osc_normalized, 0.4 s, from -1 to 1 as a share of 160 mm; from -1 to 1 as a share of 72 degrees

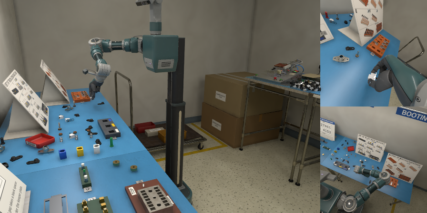R 447 -130 972, 20 4 -98, 15 -99 -1, 8, tips 15 30 124, 16 60 125, 7 44 65, -10 41 58, -21 40 53. Base. Camera 652 1424 1389, -39 -87 -30, -91 40 1

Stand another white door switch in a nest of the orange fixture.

[-0.167, -0.178, 0.135, 0.031, 0.258, -0.354, 1.00, 0.000, 0.000, 0.000, 0.000, 0.000, 0.000, 0.001, 0.007, -0.013, -0.006, 0.005, -0.004, -0.002, 0.004, -0.006, 0.000, 0.000, 0.000]
